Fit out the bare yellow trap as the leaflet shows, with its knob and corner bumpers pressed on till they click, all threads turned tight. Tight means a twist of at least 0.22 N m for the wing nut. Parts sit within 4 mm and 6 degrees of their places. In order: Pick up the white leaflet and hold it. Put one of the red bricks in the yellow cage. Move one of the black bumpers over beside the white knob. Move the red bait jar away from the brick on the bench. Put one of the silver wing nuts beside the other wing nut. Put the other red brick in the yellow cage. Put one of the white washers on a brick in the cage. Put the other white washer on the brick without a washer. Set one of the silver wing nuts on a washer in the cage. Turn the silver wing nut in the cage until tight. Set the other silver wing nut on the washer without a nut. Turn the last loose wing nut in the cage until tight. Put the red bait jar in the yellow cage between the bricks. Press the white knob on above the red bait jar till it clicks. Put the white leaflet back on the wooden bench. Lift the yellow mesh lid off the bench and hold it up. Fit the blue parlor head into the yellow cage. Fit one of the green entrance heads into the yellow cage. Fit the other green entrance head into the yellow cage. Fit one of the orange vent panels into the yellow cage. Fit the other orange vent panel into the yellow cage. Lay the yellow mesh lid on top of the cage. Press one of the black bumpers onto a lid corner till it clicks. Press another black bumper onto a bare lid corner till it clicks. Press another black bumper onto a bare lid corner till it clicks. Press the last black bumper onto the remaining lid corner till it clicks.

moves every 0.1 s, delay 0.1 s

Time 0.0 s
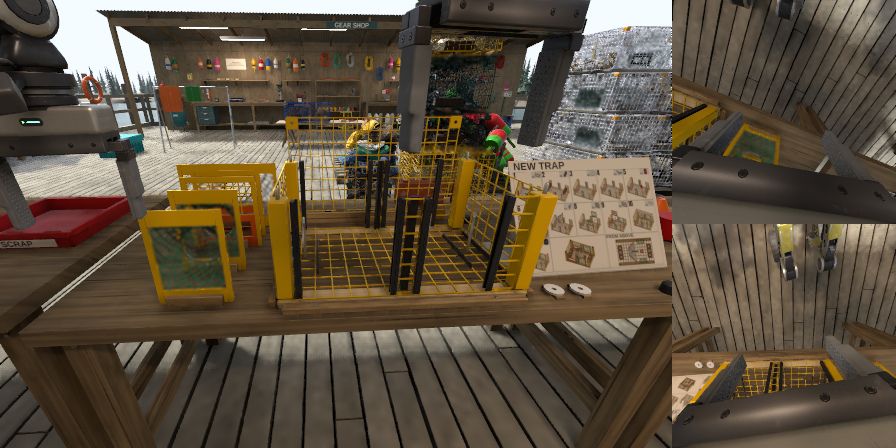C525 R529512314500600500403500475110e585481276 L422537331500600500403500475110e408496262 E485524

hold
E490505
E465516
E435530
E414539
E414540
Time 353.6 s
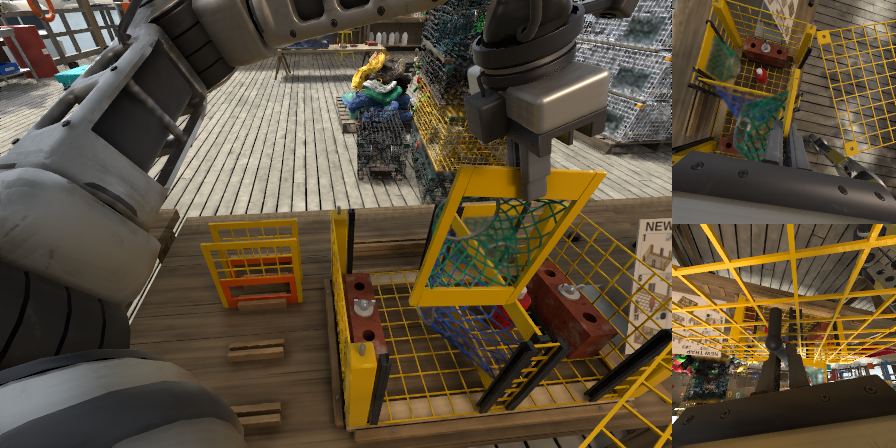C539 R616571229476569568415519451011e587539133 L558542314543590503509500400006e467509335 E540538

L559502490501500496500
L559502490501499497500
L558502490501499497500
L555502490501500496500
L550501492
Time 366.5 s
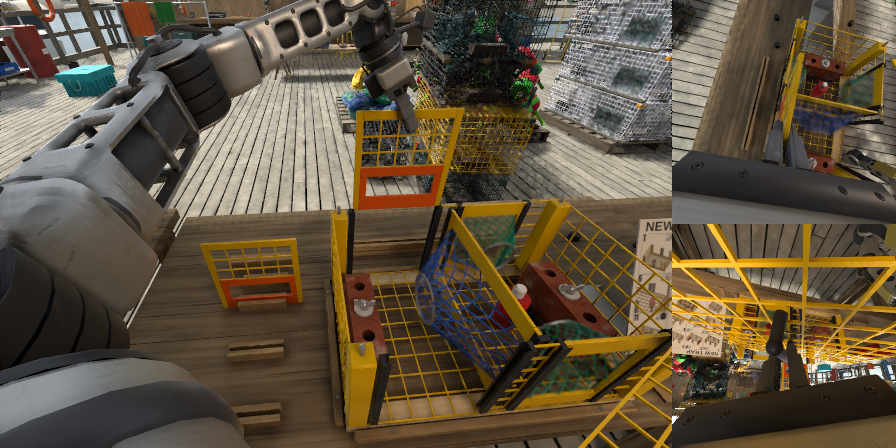C539 R616571229476569568415519451011e587539133 L536551386550586504509500400005e455522338 E540538

L499527501
L500536500
L500542500
L499543500
L499544500
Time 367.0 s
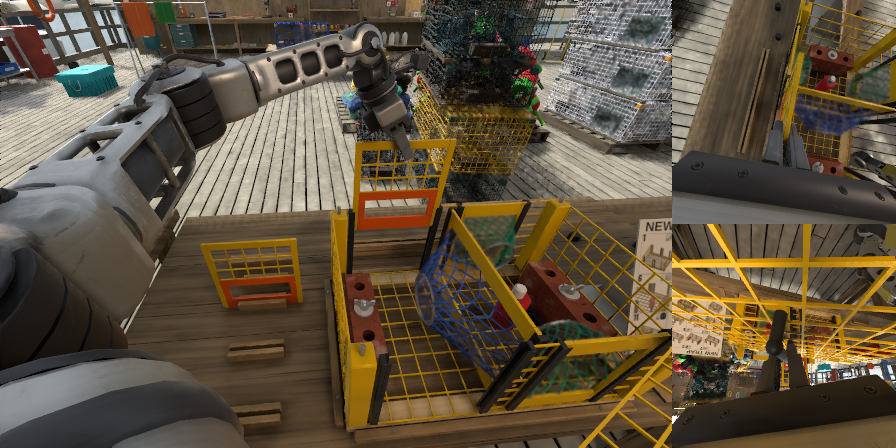C539 R616571229476569568415519451011e587539133 L536567386550586504509500400005e452529339 E540538

L499544500e497513500
L499543500e500513500
L499541500
L500537500
L500530500
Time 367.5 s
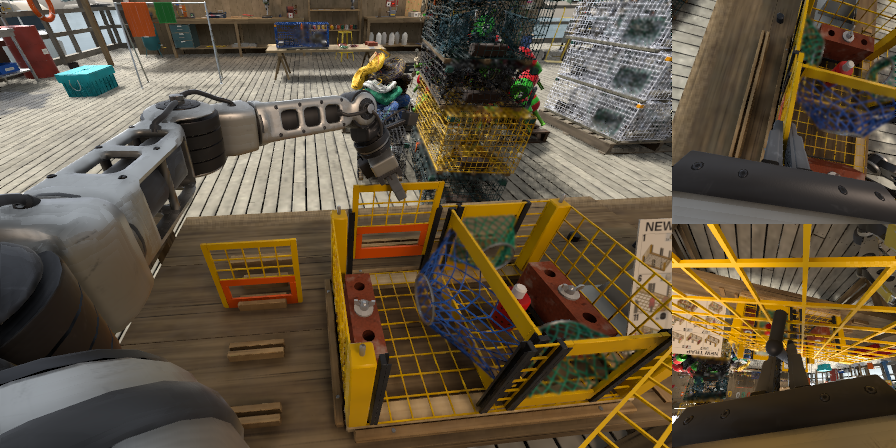C539 R616571229476569568415519451011e587539133 L536591386550586504509500400005e452538339 E540538

L499522500
L499517500
L499514500
L500512500500500500527
L500507500
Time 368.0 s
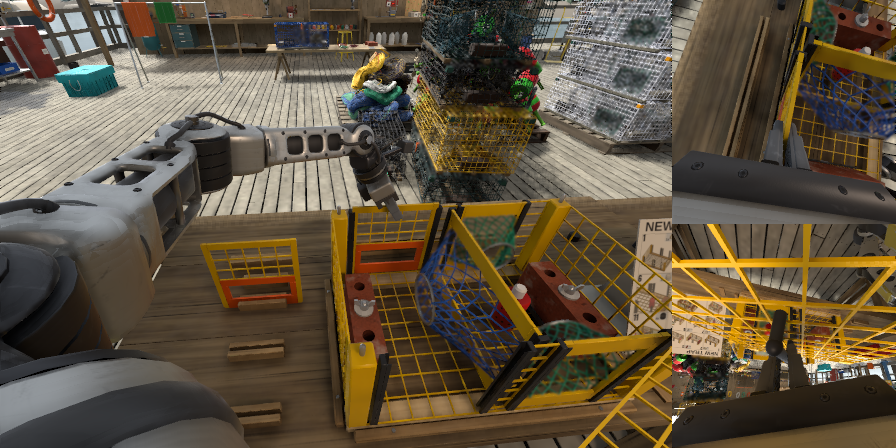C539 R616571229476569568415519451011e587539133 L536603386550586504509500400005e453543339 E540538

hold
hold
hold
hold
hold
hold
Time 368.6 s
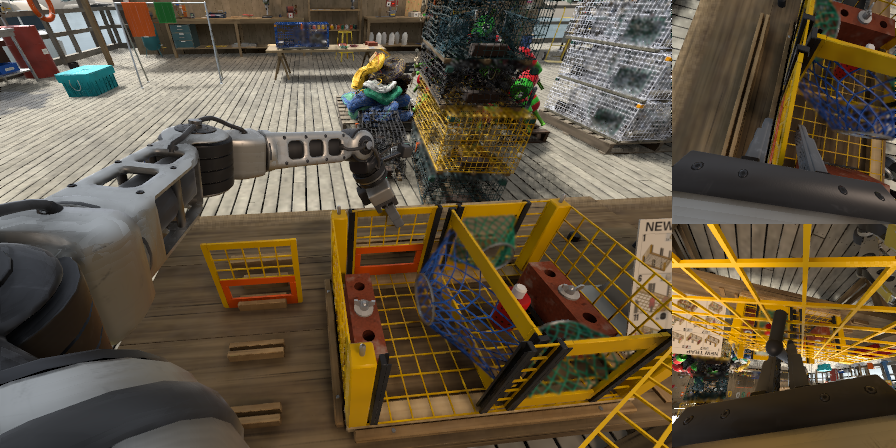C539 R616571229476569568415519451011e587539133 L536605386550586504509500400032e453544339 E540538

L500488500
L498476499
L488469497500500501500
L476468494500500502500
L462471490500500503500
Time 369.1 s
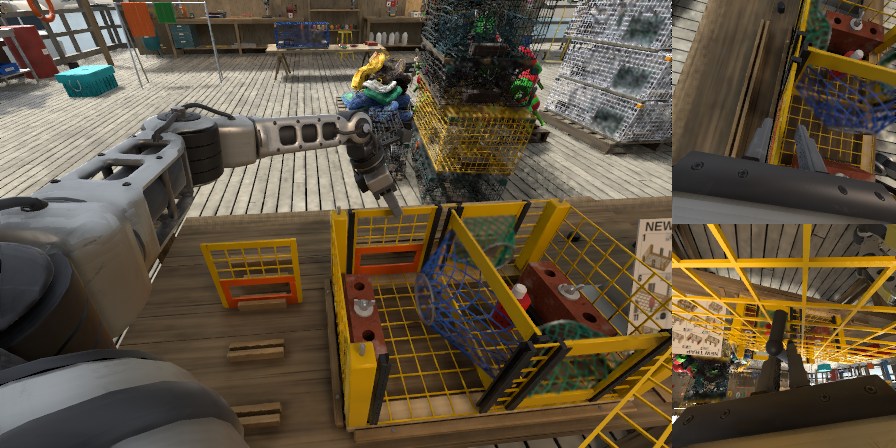C539 R616571229476569568415519451011e586539133 L531593385549587505509500400032e447538339 E540538

L450476486501500504500
L444482484501500505500
L443487484500500505504
L442495484499500505500
L441503483498500505500
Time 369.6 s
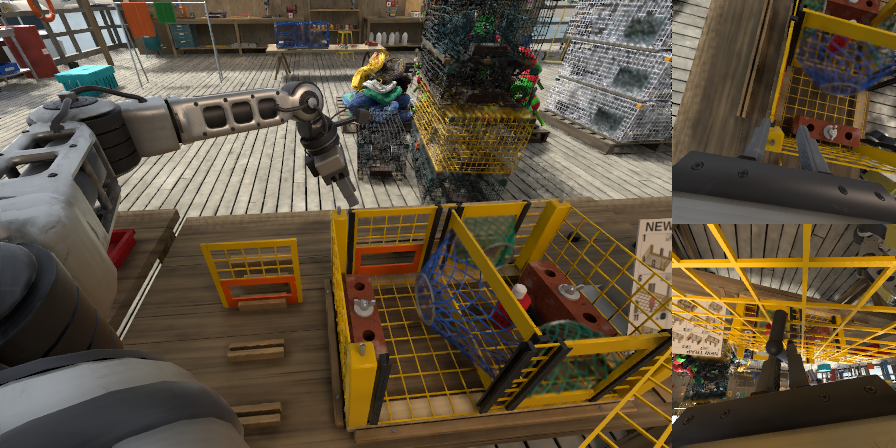C539 R616571229476569568415519451011e587539133 L502585377541591506509502400036e421534330 E540538

L442510483498500504500
L444516483498501504500
L449518485498501504500
L456516487499500503500
L466512490499500502500
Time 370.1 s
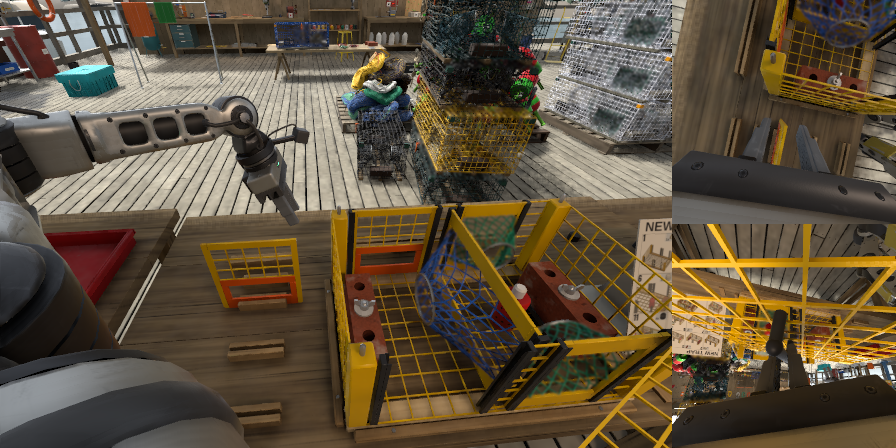C539 R616571229476569568415519451011e587539133 L474592368535593504509500400036e403534315 E540538

L477509493
L488505497499500501500
hold
hold
hold
hold
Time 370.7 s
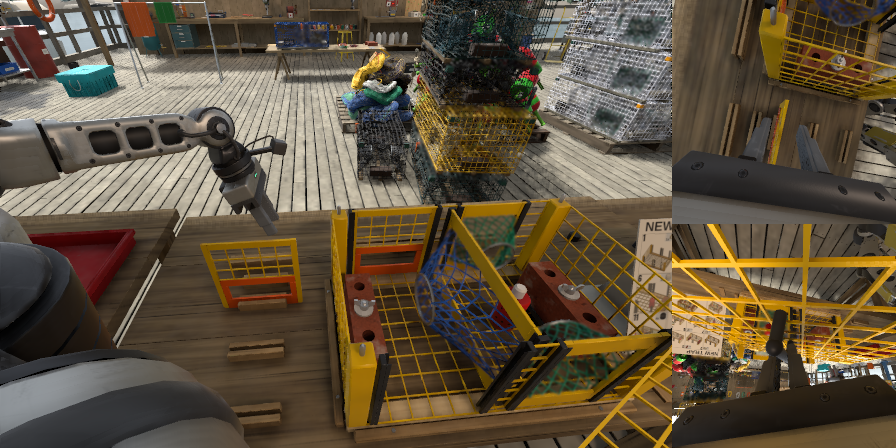C539 R616571229476569568415519451011e587539133 L467594366534594502509499400036e400534312 E540538

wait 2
L489506499501500500500
L478513498
L471519496501500500500
L471521497
L480523498e494502492
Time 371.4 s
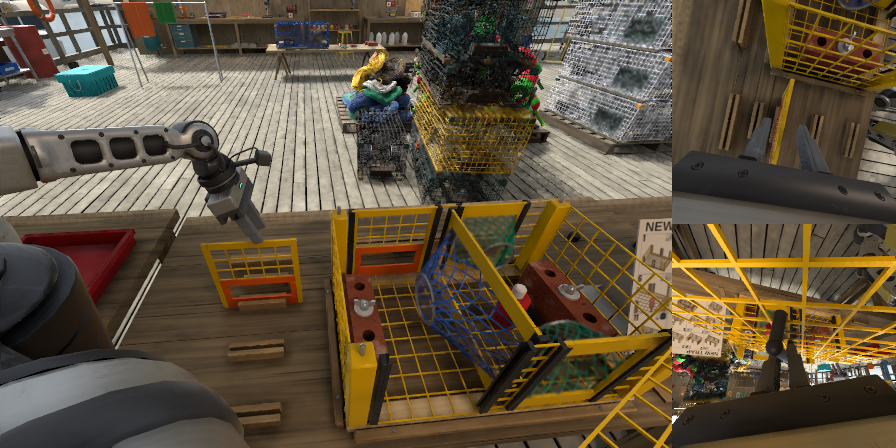C539 R616571229476569568415519451011e587539133 L457601365534594504509501400036e396533307 E540538

L491523499
L497522500
L499519500501500500500
L499512500
hold
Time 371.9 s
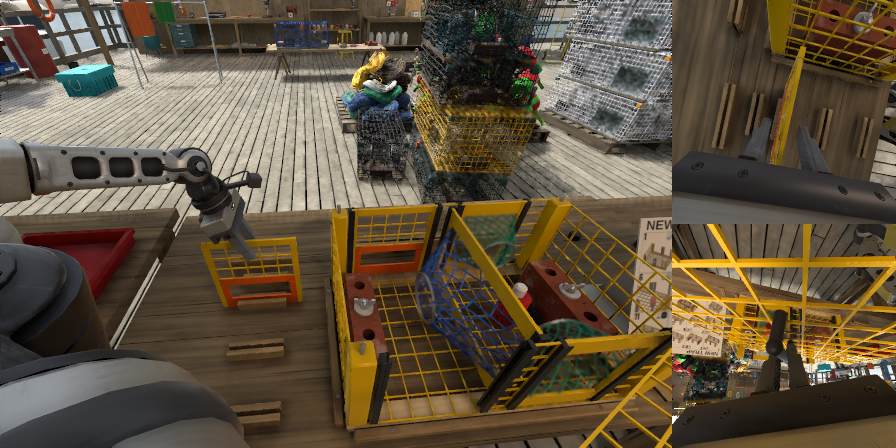C539 R616570229476569568415519451011e587539133 L454611365534594504509501400036e397533307 E540538

hold
L500499500500500500464
hold
L500500500
hold
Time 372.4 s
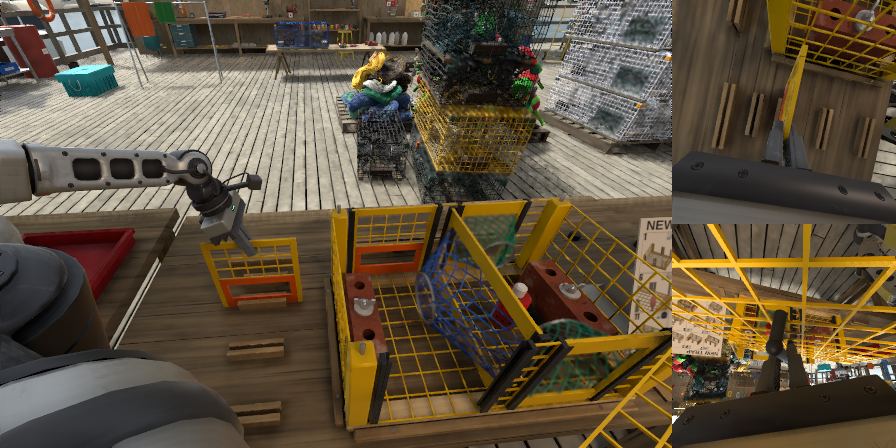C539 R616570229476569568415519451011e587539133 L454611365534594504509502400005e397533307 E540538

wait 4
L501501501
hold
hold
hold
L500489500
L500476500
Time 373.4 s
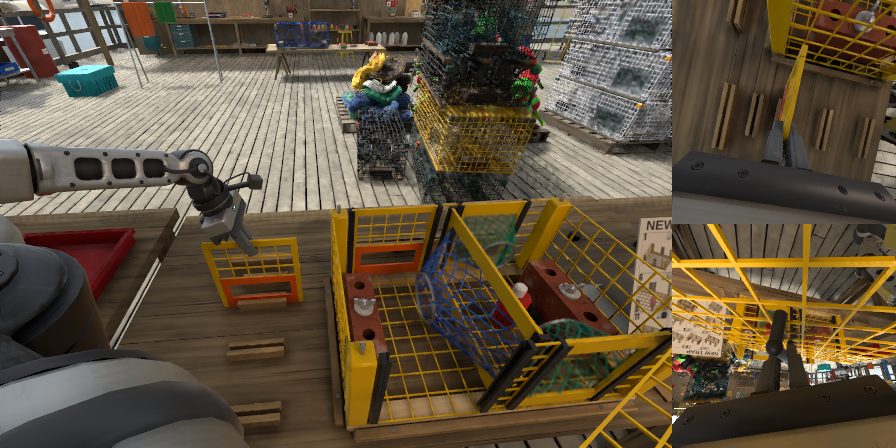C539 R616570229476569568415519451011e587539133 L454611365534594504509501400006e397533308 E540538

L501466499
L503462497
L507455494
Re499500500 L512448491499500500500e498502497
L514443489499500501500e501504501
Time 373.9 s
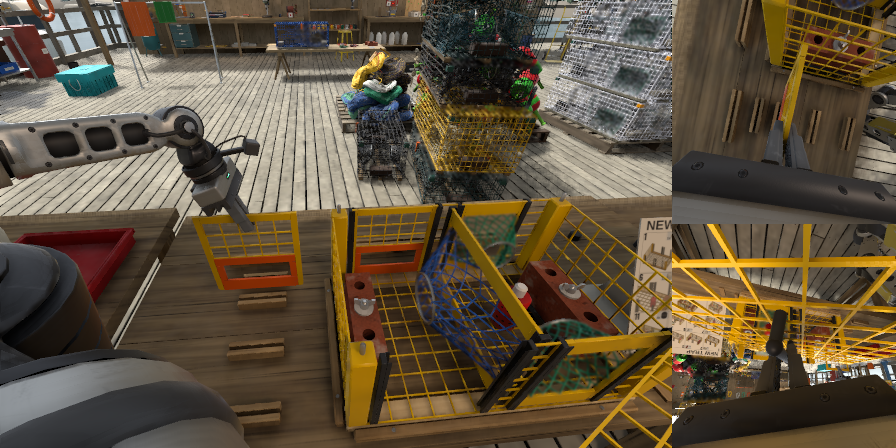C539 R616570229476569568415519451011e587539133 L457590363533594504509501400006e395532304 E540538

L515441489
L514442489
L514441489
L515441489499500501500
L517444488
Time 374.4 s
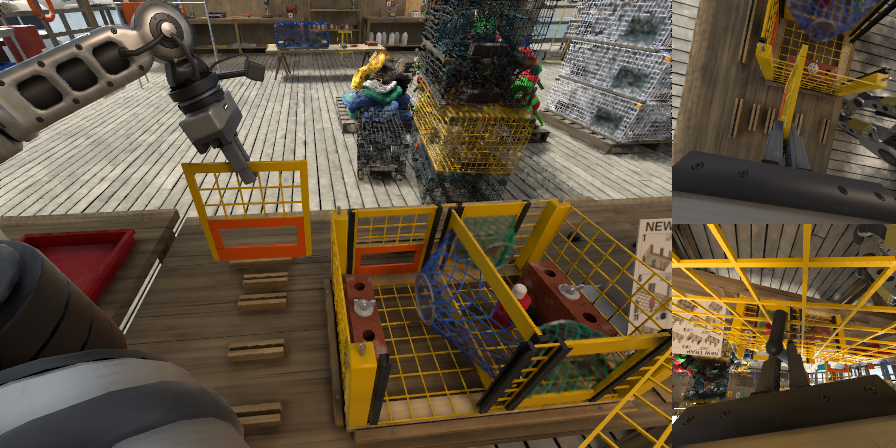C539 R616571229476569568415519451011e587540133 L464559357532595504509501400006e397533308 E540538

L527458481
L538473473
L546486466
L549494464e524491520
L549498464e526488520
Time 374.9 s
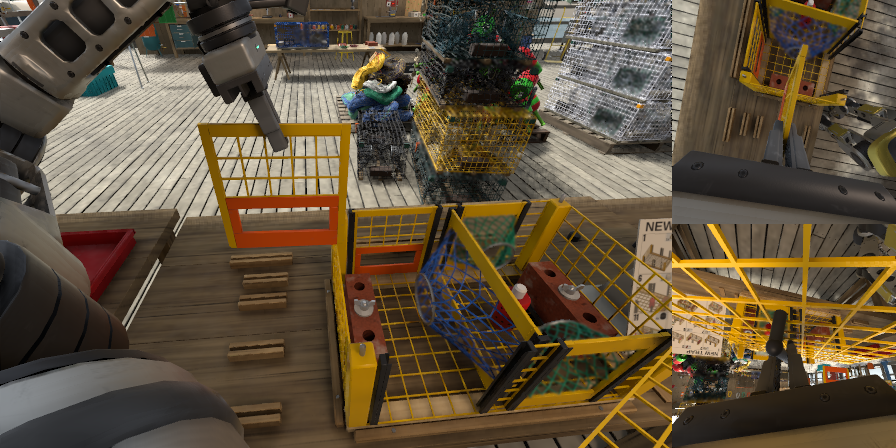C539 R616571229476569568415519451011e587540133 L483542344531595503509501400006e408530320 E540538

L549498464
L550498463500500499500
L550497463
L550496463
L550497463500500499500e552481515
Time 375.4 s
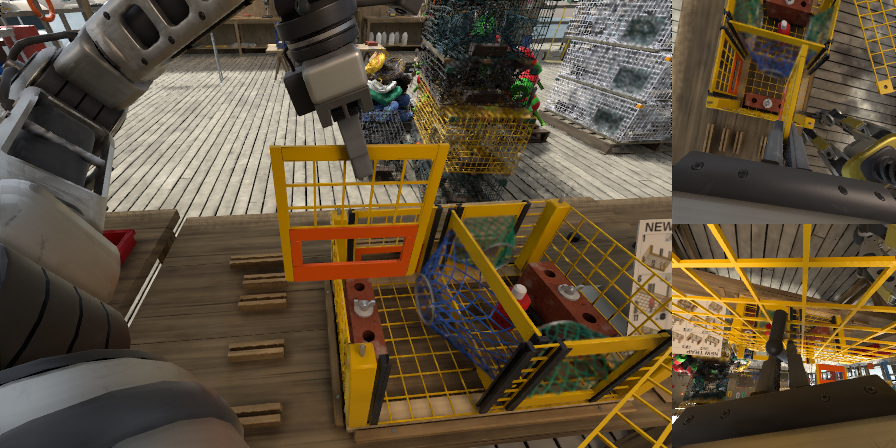C539 R616571229476569568415519451011e587540133 L510541324532595504509501400006e427524332 E540538

L550497464
L549497465500500499500
L547500466
L542504469500500498500
L529511478
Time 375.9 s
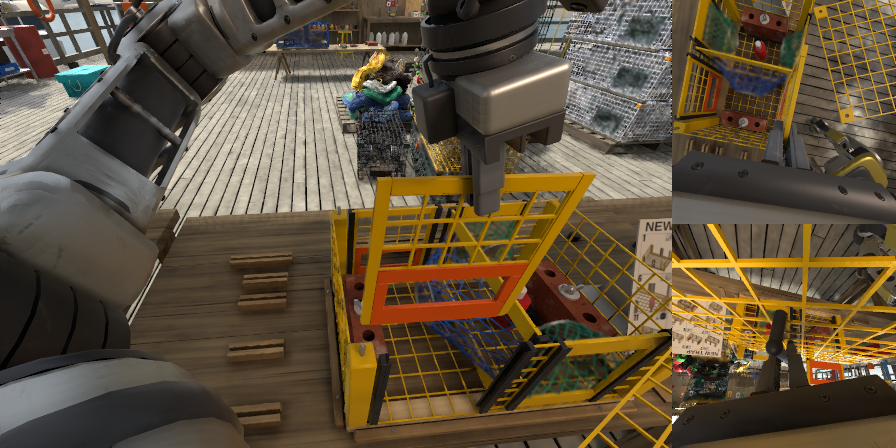C539 R616571229476569568415519451011e586540133 L537540305532595504509501400006e457514337 E540538

L515517489
L505512497499500499500
L501504499
hold
hold
